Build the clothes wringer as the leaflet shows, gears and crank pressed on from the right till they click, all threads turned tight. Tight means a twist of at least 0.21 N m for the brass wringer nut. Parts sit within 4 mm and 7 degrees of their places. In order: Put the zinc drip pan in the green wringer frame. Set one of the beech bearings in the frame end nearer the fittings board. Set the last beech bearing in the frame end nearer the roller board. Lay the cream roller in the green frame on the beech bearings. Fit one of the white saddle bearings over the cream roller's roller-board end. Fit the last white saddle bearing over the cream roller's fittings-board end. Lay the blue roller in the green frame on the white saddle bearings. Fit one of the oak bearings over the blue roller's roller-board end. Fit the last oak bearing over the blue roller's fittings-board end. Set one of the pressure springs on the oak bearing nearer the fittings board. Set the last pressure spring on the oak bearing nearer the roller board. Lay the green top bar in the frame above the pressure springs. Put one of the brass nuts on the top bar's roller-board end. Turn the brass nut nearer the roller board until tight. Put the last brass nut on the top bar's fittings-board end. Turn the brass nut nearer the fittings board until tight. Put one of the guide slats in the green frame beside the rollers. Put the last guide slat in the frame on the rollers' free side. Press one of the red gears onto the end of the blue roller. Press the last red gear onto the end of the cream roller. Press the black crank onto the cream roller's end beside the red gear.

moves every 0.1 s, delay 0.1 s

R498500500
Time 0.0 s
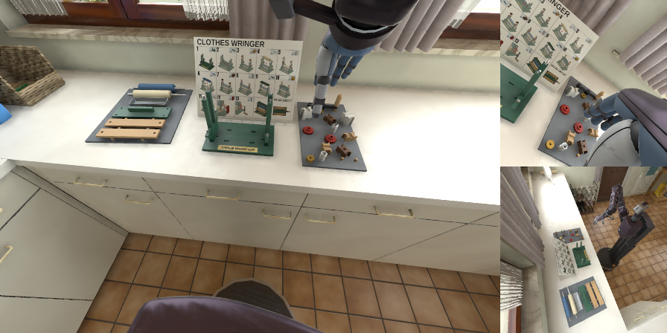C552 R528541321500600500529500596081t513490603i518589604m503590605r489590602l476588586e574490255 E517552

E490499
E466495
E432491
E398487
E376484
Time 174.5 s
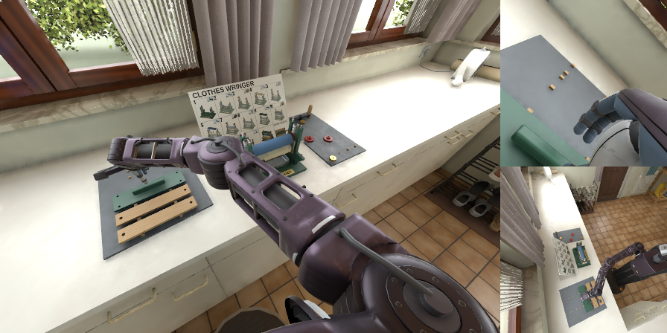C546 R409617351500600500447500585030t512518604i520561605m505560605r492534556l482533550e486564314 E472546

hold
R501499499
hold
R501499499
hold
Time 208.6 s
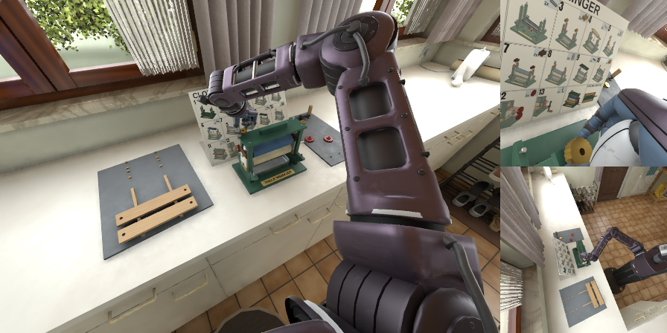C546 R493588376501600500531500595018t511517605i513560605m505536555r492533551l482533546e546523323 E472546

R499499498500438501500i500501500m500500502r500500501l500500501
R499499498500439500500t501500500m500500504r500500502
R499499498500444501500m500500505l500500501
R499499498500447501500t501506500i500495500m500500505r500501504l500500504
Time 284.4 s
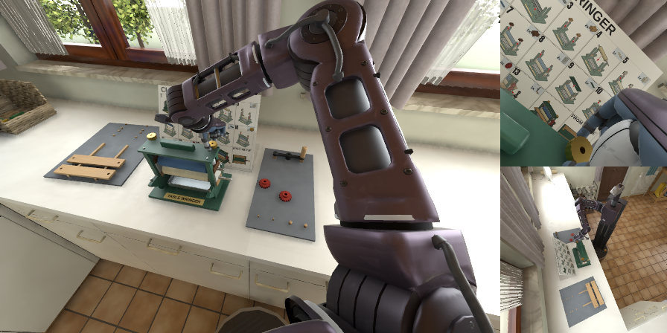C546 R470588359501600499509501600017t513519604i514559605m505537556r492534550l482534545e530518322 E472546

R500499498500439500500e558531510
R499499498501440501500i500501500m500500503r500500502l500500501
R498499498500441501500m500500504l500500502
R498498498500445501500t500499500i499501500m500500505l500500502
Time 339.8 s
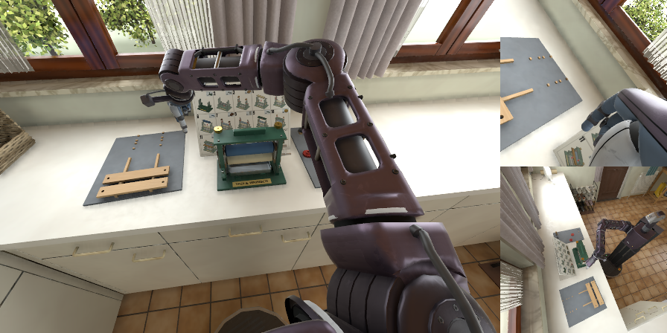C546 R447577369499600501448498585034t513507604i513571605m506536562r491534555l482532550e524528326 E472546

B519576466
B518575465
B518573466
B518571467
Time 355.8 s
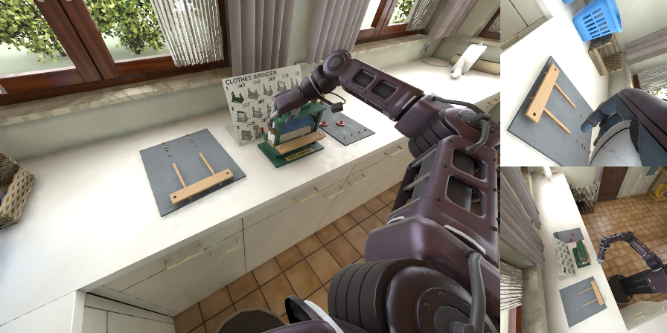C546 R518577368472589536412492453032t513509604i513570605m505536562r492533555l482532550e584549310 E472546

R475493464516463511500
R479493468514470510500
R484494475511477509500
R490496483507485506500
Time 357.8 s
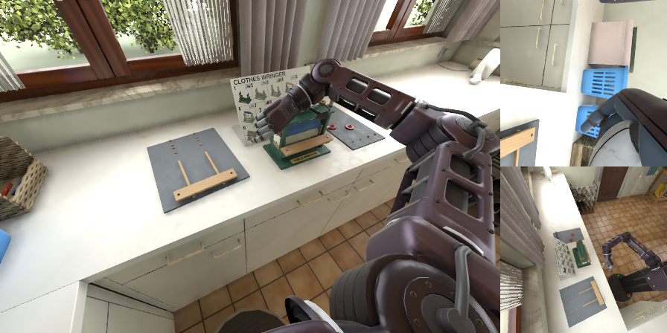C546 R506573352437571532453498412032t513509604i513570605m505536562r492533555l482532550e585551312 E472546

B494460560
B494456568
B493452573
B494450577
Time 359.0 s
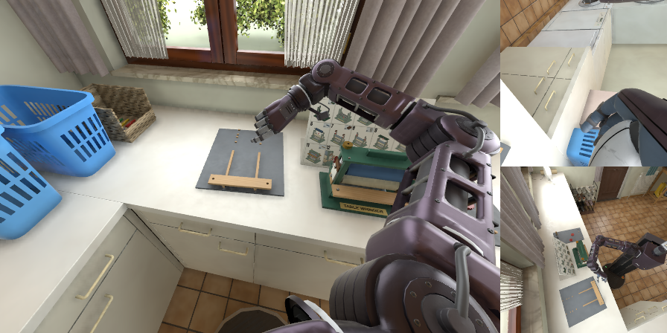C546 R506573351437571532453498412032t513509604i513570605m505536562r492533555l482532550e584551313 E472546

B494454570
B494458564
B494463558
B495468549
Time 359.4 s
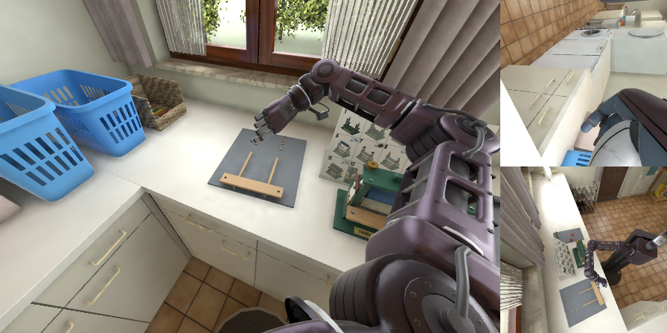C546 R506573351437571532453498412032t513509604i513570605m505536562r492533555l482532550e584551312 E472546

B496473541
B497480531
B497486523
B498492513
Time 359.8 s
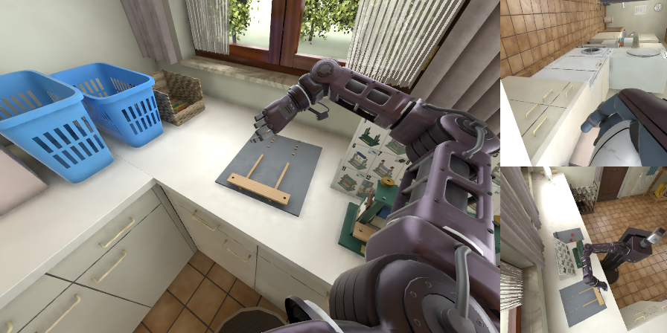C546 R505573351437571532453498412032t513509604i513570605m505536562r492533555l482532550e583551310 E472546

hold
hold
hold
hold
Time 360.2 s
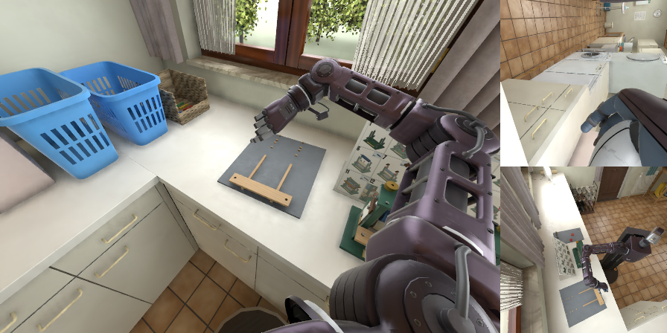C546 R506573351437571532453498412032t513509604i513570605m505536562r492533555l482532550e584551310 E472546

hold
hold
hold
hold
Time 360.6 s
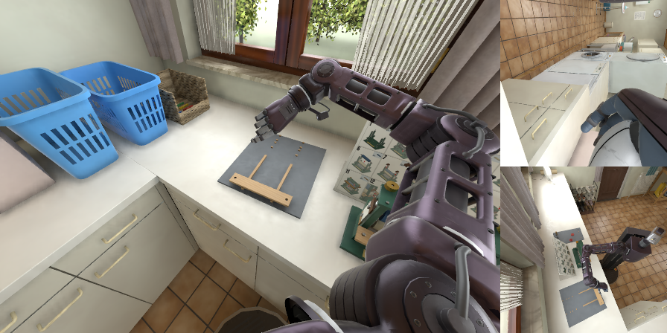C546 R506573351437571532453498412032t513509604i513570605m505536562r492533555l482532550e584551310 E472546

R500513499t500498500i500502500
R502528499
R503545499
R504554498500501500500
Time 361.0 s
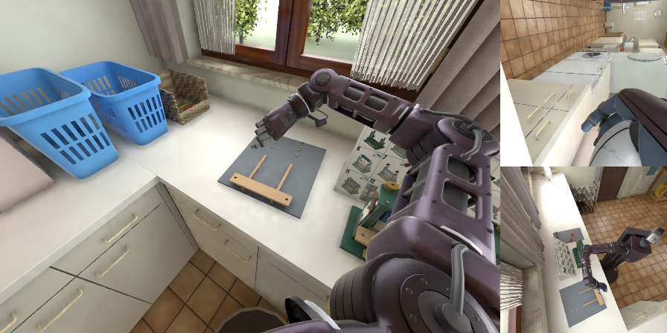C546 R507582351437571532453498412034t513507604i513571605m505536562r492533555l482532550e585553309 E472546

R504561498
R504561498
R504559499501501499500
R504556499e495511504
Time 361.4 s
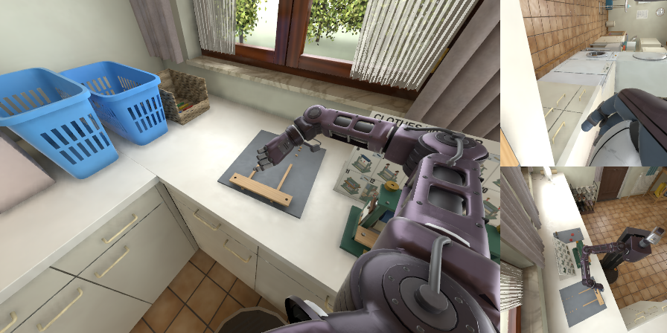C546 R508606351437571532452498412034t513507604i513571605m505536562r492533555l482532550e585559309 E472546

R502544499e495509503
R500530499e495510503
R500517498
hold
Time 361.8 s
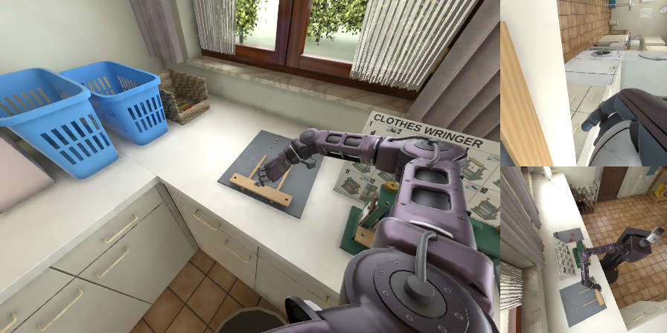C546 R509620351438571533452498412034t513507604i513571605m505536562r492533555l482532550e583563310 E472546

hold
R499499499
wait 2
R498509499
R498519499
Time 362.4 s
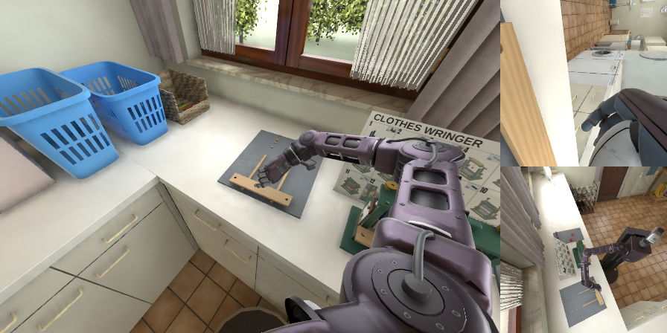C546 R509620351438571533452498412034t513507604i513571605m505536562r492533555l482532550e583564310 E472546

R498526499e494517502
R499527499e494519501
R499524499e495520499
R499519499t500506500i500495500
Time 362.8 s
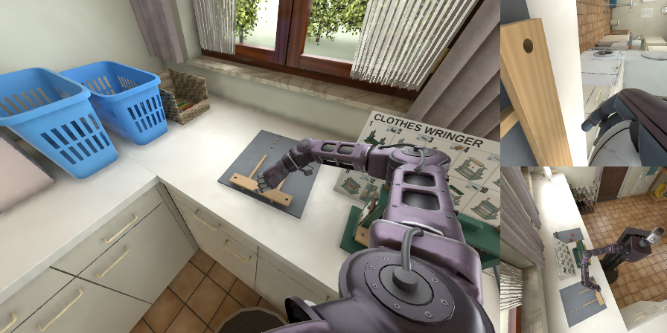C546 R509630351438571533452498412034t513507604i513571605m505536562r492533555l482532550e581570311 E472546

R499512499t500512500i500489500
R500504499500500500500t500508500i500491500
Rt500505499i500495499
Rt502514498i502486498m500500498r500500498l500501498
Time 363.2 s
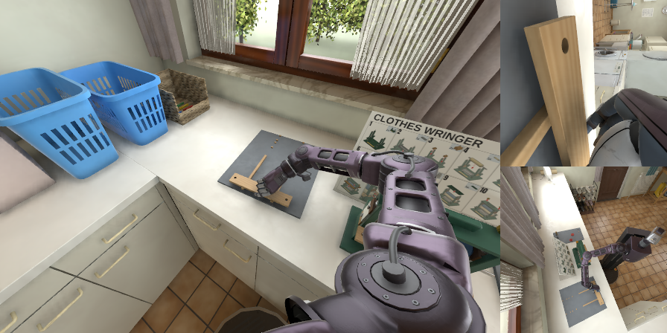C546 R509634351437571533452498412027t512512605i512566606m505536562r492533555l482532550e580572311 E472546

R499500499t502524495i503477495m500500497l500500498
Rt502524494i503477494r500500497l501500498
Rt502527493i503474493m500500497l501500498
Rr500500498
Rm500500497r500500498l500500498
Rt503527493r500500498l500500498
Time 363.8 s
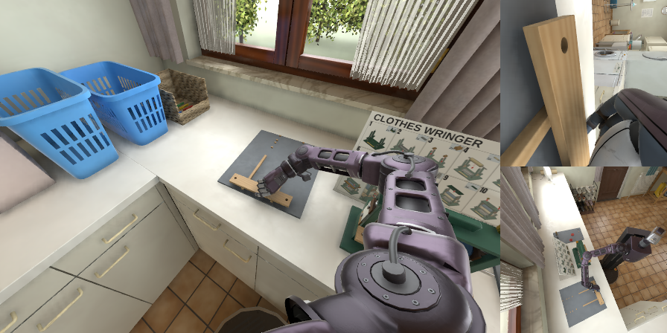C546 R509634351437571533452498412025t512514604i513565605m505536557r492533551l483533546e580572311 E472546

hold
R499493500m500500498r500500498l500501498
R499480500e506496496
R502465503501501500500
R506454507m500501498r499501499l500501499
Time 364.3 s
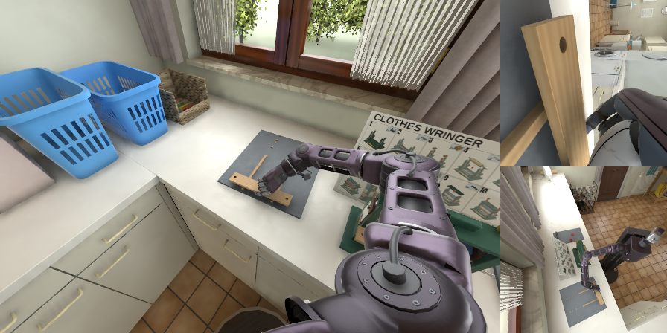C546 R509630351437571533452498412025t513514604i513565605m505536555r492533549l482534544e582571309 E472546

R510450513502503499500
R513451518503504498500
R516453521503504498500
R517453523503504498500r500501499
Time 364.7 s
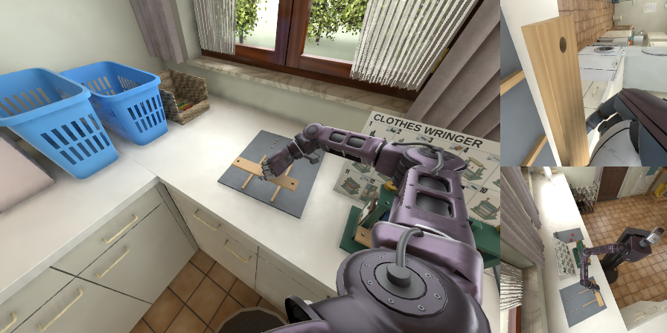C546 R513611357440571538448502414025t513514604i513565605m505537553r491534548l482535543e585564308 E472546

R517453523503504498500
R517453523503505498500e499483504
R516453522503505498500
R516454521503505498500
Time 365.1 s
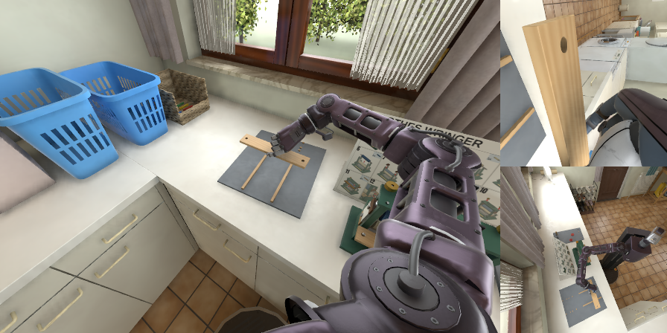C546 R520593366444571544443506418025t513514604i513565605m505537553r491535547l482535543e585558309 E472546

R514460518502503498500e494487507
R510469515502502499500
R506480509502502499500
R502491504
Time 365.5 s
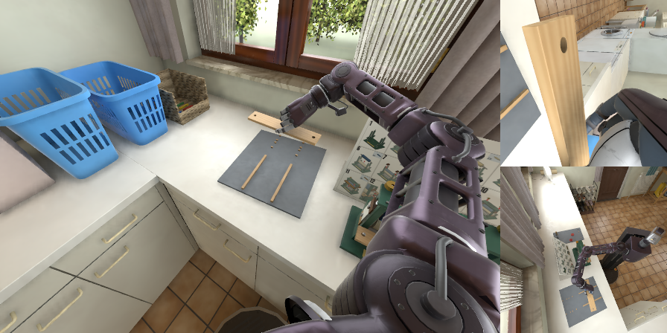C546 R526579374448571548440510420025t513514604i513565605m505537553r491535547l482535543e582553311 E472546

R501496500
hold
hold
Re500497499
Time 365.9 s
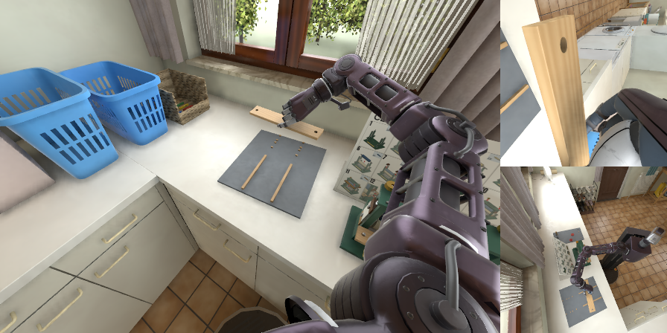C546 R527577374449571549440510421025t513514604i513565605m505537553r491535547l482535543e582552311 E472546

B496498500
B489493500
B479487499
B471482499
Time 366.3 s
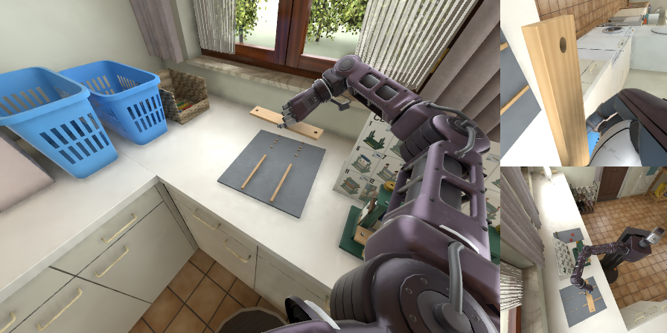C547 R527578374449571549440510421025t513514604i513565605m505537553r491535547l482535543e586551310 E472546

B463477499
B456473499
B450470498
B446467498
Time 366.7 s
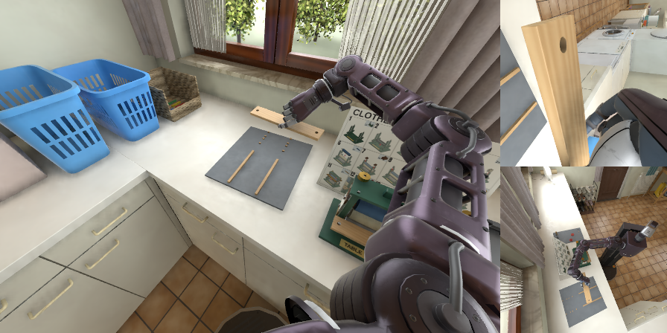C546 R527578374448571549440510421025t513514604i513565605m505537553r491535547l482535543e586551309 E472546

B443464498
B440463498
B439462498
B438462498
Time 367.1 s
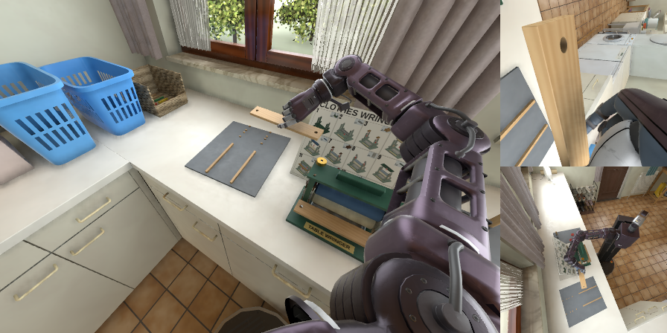C546 R527578374448571549440510421025t513514604i513565605m505537553r491535547l482535543e586551309 E472546

B440463498
B442465498
B446467499
B451470499
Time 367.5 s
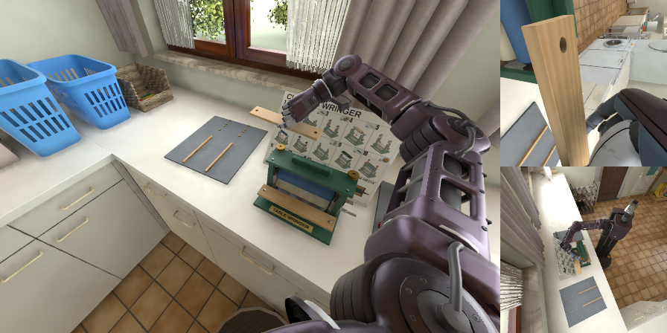C546 R526578374448570549440510421025t513514604i513565605m505537553r491535547l482535543e585551310 E472546

B458474499
B464477499
B471482499
B479487499
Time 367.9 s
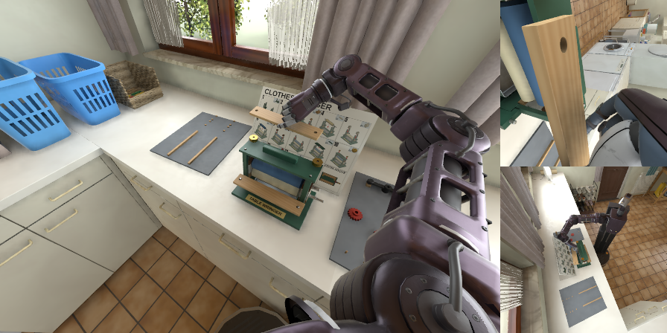C546 R526577374448570549440510421025t513514604i513565605m505537553r491535547l482535543e583552311 E472546

B488493499
hold
hold
hold
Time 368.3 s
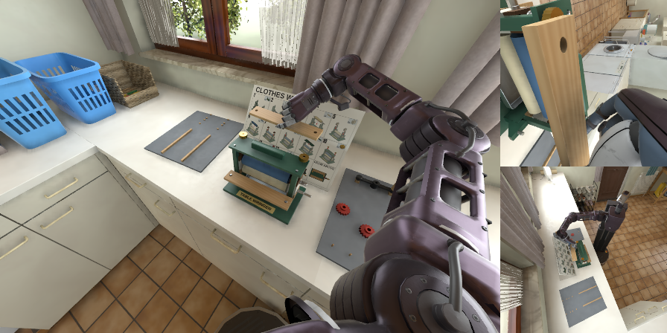C546 R526577374448570549440511421025t513514604i513565605m505537553r491535547l482535543e582551312 E472546

hold
hold
hold
hold
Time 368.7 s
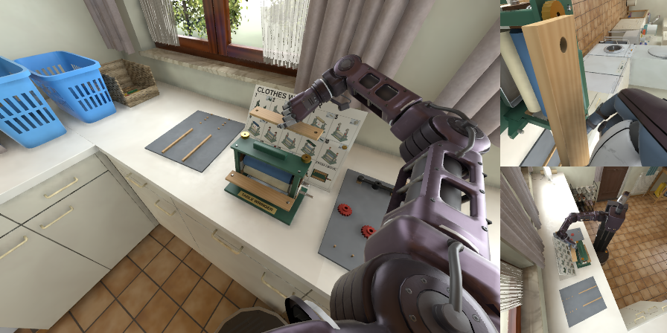C546 R527578374448570549440510421025t513514604i513565605m505537553r491535547l482535543e582551311 E472546

hold
R499502495
R500506491
R501516492
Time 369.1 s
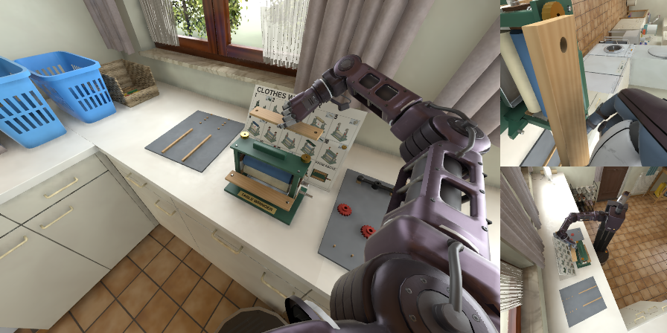C546 R527578373449570549440510421025t513514604i513565605m505537553r491535547l482535543e584552310 E472546

R501527496
R500540499
R499548500
R499552499
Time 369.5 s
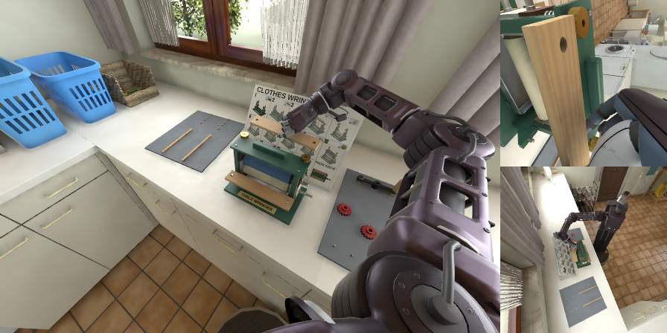C546 R527588372448570549440510421025t513514604i513565605m505537553r491535547l482535543e585554309 E472546

R499550498499499501500
R496544492495497503500
R492537486492495506500
R490526484490494507500e489511508
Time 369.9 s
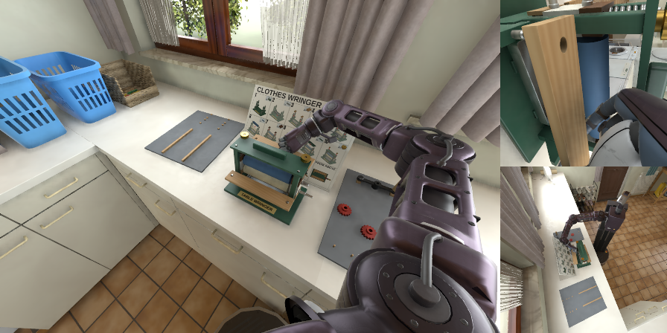C546 R526609371445571544441505419025t513514604i513565605m505537553r491535547l482535543e582562311 E472546

R491518486491494506500
R494509491
R497503495498499501500
hold
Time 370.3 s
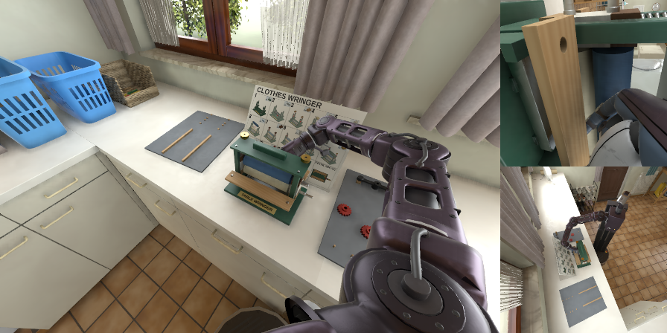C546 R523616366438571534447494416025t513514604i513565605m505537553r491535547l482535543e580564313 E472546

hold
hold
R499500499500499500500
R498501498500499499500
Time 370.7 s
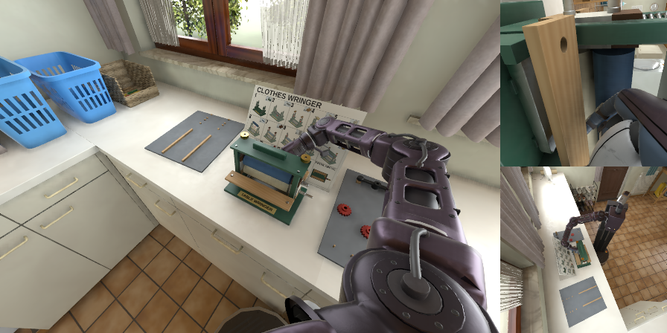C546 R523616366438571534446493416025t513514604i513565605m505537553r491535547l482535543e580564313 E472546

R498502498500499499500
R499502498
R499503498
R499503499
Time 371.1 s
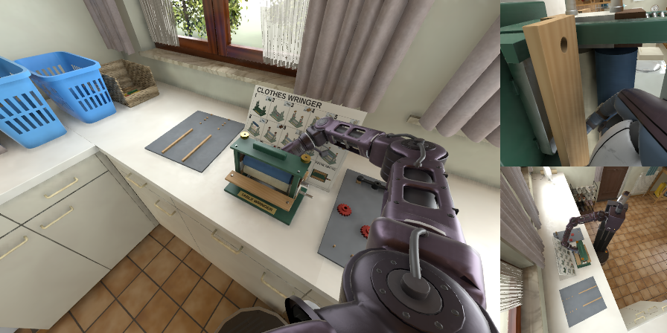C546 R523617366438571533447493415025t513514604i513565605m505537553r491535547l482535543e579565313 E472546

R499503499
R500503499
R500503499
R500503499
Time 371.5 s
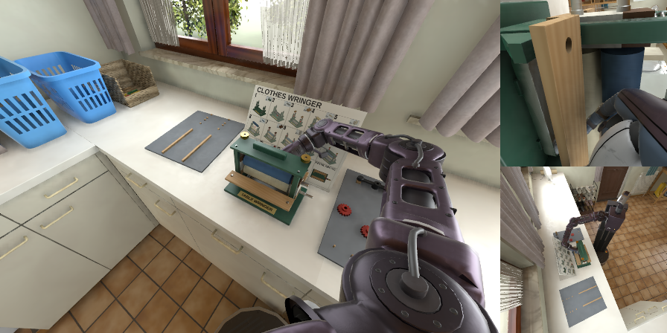C546 R523619366438571533447493415025t513514604i513565605m505537553r491535547l482535543e579565313 E472546

R500503499
R500504499
R500503499
hold
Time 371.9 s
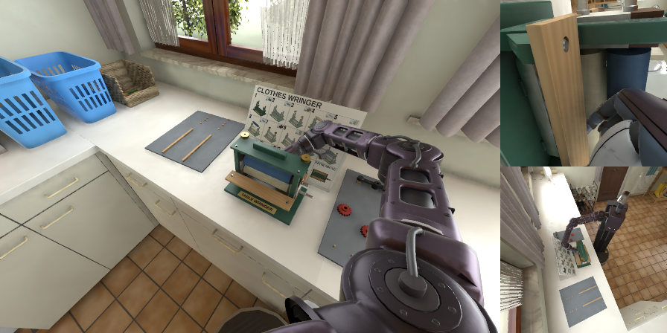C546 R523620366438571533447493415025t513514604i513565605m505537553r491535547l482535543e579566313 E472546

hold
R499500499t502520496i502480496r500501500
Rt501507499i501493499
Rt500499500i500501500r500499500
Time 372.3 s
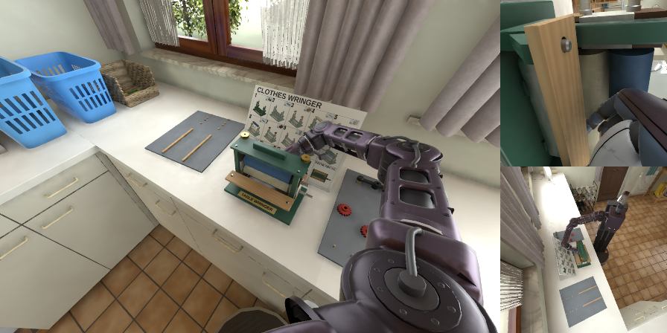C546 R523620366438571533447494415025t512514604i513566605m505537553r492535547l482535543e578566313 E472546

Rt500497500i500503500r500499500
Rt500495500i500504500
hold
R499497499501500500500t500497500i500501500m500500502r500500501l500500501
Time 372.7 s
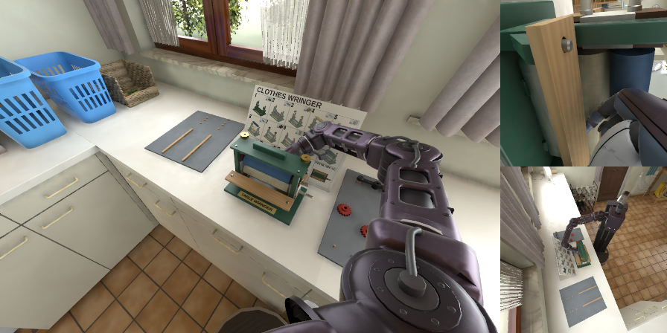C546 R523620366438571533447494415031t512510604i513570605m505537553r492534547l482535543e578566313 E472546

R501488501502500499500m500499504r500500503l500500502
R503477504504502497500m500499504l500500502
R507468511508505494500t501500500m500500505r500499503l500499503
R509462515512507492500m500500505r500498503l500500503
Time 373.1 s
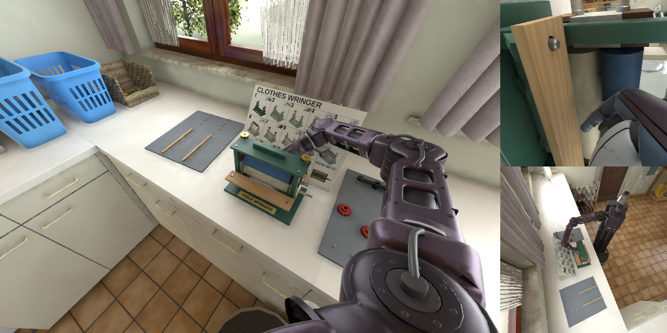C546 R524615367440571537446498416033t512508604i513570605m505536557r492534550l482535545e581563312 E472546

R508454513510506494500t500501500m500500504l501499504
R504446507505503496500r500500502l501499502
R501440502502501499500m500500501l500499502
R499439500m500500501r500500501
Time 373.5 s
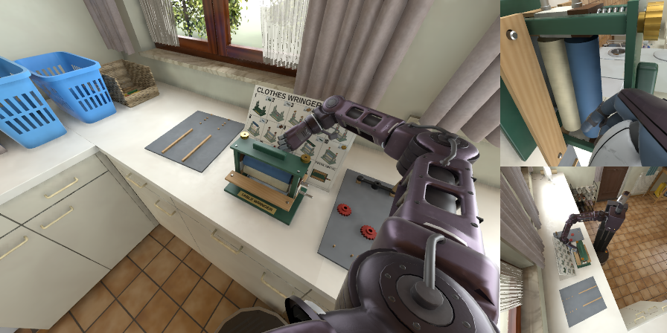C546 R527597372449571548441511420032t513508604i513570605m505536561r492533553l482533549e584556310 E472546

R499448499r500500501
R499462499r500500501
R499479499
Rr500501501
